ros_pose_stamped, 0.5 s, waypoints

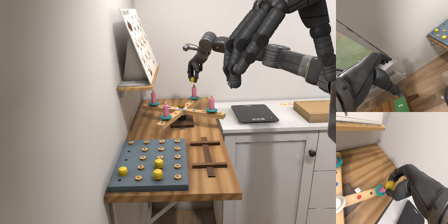R 479 -732 183, 6 3 -100, 42 -91 0, 22, tips 15 27 124, 23 64 125, 6 64 126, -10 43 56, -22 41 51. L 365 328 443, 0 0 -100, -100 0 0, 96, tips 15 12 123, 21 -106 124, 4 -106 125, -13 -107 122, -28 -104 102. Base. Camera 472 685 526, 10 -93 -34, -100 -8 -5
right_pose: {position: {x: 0.4788, y: -0.7317, z: 0.1827}, orientation: {x: -0.976, y: -0.216, z: -0.032, w: 0.008}}
right_gripper: {position: 0.0223}
right_thumb: {thumb_x: 0.0148, thumb_y: 0.0268, thumb_z: 0.1244}
right_index: {index_x: 0.0233, index_y: 0.0642, index_z: 0.1253}
right_middle: {middle_x: 0.0060, middle_y: 0.0640, middle_z: 0.1257}
right_ring: {ring_x: -0.0101, ring_y: 0.0426, ring_z: 0.0558}
right_little: {little_x: -0.0218, little_y: 0.0414, little_z: 0.0513}
left_pose: {position: {x: 0.3652, y: 0.3278, z: 0.4430}, orientation: {x: -0.708, y: 0.707, z: 0.001, w: 0.001}}
left_gripper: {position: 0.0960}
left_thumb: {thumb_x: 0.0150, thumb_y: 0.0120, thumb_z: 0.1231}
left_index: {index_x: 0.0211, index_y: -0.1056, index_z: 0.1242}
left_middle: {middle_x: 0.0040, middle_y: -0.1062, middle_z: 0.1253}
left_ring: {ring_x: -0.0126, ring_y: -0.1069, ring_z: 0.1215}
left_little: {little_x: -0.0282, little_y: -0.1044, little_z: 0.1022}
base: {forward: 0.0000, left: 0.0000, turn_left: 0.000}

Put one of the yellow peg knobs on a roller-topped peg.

right_pose: {position: {x: 0.4774, y: -0.7317, z: 0.1654}, orientation: {x: -0.976, y: -0.216, z: -0.032, w: 0.008}}
right_gripper: {position: 0.0079}
right_thumb: {thumb_x: 0.0161, thumb_y: 0.0447, thumb_z: 0.1192}
right_index: {index_x: 0.0220, index_y: 0.0553, index_z: 0.1225}
right_middle: {middle_x: 0.0058, middle_y: 0.0551, middle_z: 0.1226}
right_ring: {ring_x: -0.0106, ring_y: 0.0422, ring_z: 0.0560}
right_little: {little_x: -0.0214, little_y: 0.0414, little_z: 0.0514}
left_pose: {position: {x: 0.3652, y: 0.3277, z: 0.4431}, orientation: {x: -0.708, y: 0.707, z: 0.001, w: 0.000}}
